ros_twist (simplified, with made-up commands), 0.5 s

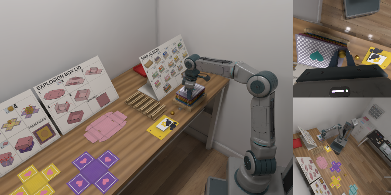R 434 -301 99, 1 0 -100, 8 100 0, 24. Base. Camera 363 725 924, 24 -74 -63, -96 -27 -5

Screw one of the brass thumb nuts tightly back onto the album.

twist: {linear: {x: 0.002, y: -0.001, z: 0.000}, angular: {x: 0.02, y: 0.01, z: -1.68}}
gripper: {position: 0.011}
cmd_vel: {linear: {x: 0.000, y: 0.000}, angular: {z: 0.000}}
